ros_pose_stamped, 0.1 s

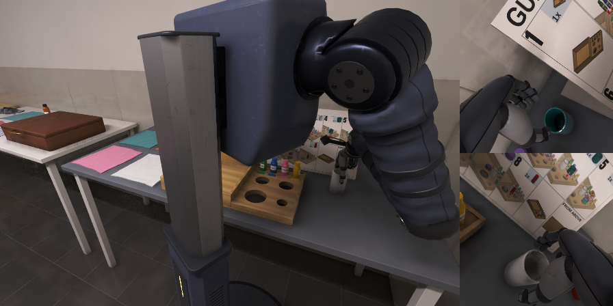R 507 -38 78, 0 0 -100, 83 55 0, 81, tips 15 -1 124, 24 94 126, 7 95 126, -10 41 66, -22 39 60. L 539 446 128, 0 1 -100, -100 6 0, 48, tips 15 -15 124, 21 -78 126, 4 -78 126, -13 -78 121, -27 -80 109. Base. Camera -282 -368 534, 54 72 -43, 80 -61 -2
right_pose: {position: {x: 0.5068, y: -0.0378, z: 0.0783}, orientation: {x: 0.474, y: 0.881, z: 0.000, w: 0.001}}
right_gripper: {position: 0.0805}
right_thumb: {thumb_x: 0.0148, thumb_y: -0.0008, thumb_z: 0.1243}
right_index: {index_x: 0.0240, index_y: 0.0944, index_z: 0.1257}
right_middle: {middle_x: 0.0066, middle_y: 0.0951, middle_z: 0.1257}
right_ring: {ring_x: -0.0101, ring_y: 0.0407, ring_z: 0.0662}
right_little: {little_x: -0.0216, little_y: 0.0387, little_z: 0.0598}
left_pose: {position: {x: 0.5386, y: 0.4464, z: 0.1284}, orientation: {x: -0.686, y: 0.728, z: 0.001, w: 0.003}}
left_gripper: {position: 0.0477}
left_thumb: {thumb_x: 0.0152, thumb_y: -0.0154, thumb_z: 0.1244}
left_index: {index_x: 0.0209, index_y: -0.0780, index_z: 0.1255}
left_middle: {middle_x: 0.0039, middle_y: -0.0782, middle_z: 0.1258}
left_ring: {ring_x: -0.0127, ring_y: -0.0784, ring_z: 0.1213}
left_little: {little_x: -0.0271, little_y: -0.0804, little_z: 0.1094}
base: {forward: 0.0000, left: 0.0000, turn_left: 0.000}

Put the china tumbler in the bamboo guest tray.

right_pose: {position: {x: 0.5067, y: -0.0378, z: 0.0784}, orientation: {x: 0.474, y: 0.881, z: 0.000, w: 0.001}}
right_gripper: {position: 0.0723}
right_thumb: {thumb_x: 0.0148, thumb_y: 0.0035, thumb_z: 0.1243}
right_index: {index_x: 0.0241, index_y: 0.0910, index_z: 0.1257}
right_middle: {middle_x: 0.0066, middle_y: 0.0916, middle_z: 0.1257}
right_ring: {ring_x: -0.0102, ring_y: 0.0408, ring_z: 0.0662}
right_little: {little_x: -0.0214, little_y: 0.0386, little_z: 0.0598}
left_pose: {position: {x: 0.5386, y: 0.4464, z: 0.1284}, orientation: {x: -0.686, y: 0.727, z: 0.001, w: 0.003}}
left_thumb: {thumb_x: 0.0153, thumb_y: -0.0155, thumb_z: 0.1244}
left_index: {index_x: 0.0209, index_y: -0.0781, index_z: 0.1255}
left_ring: {ring_x: -0.0127, ring_y: -0.0786, ring_z: 0.1214}
left_little: {little_x: -0.0270, little_y: -0.0804, little_z: 0.1094}
base: {forward: 0.0001, left: 0.0000, turn_left: 0.000}
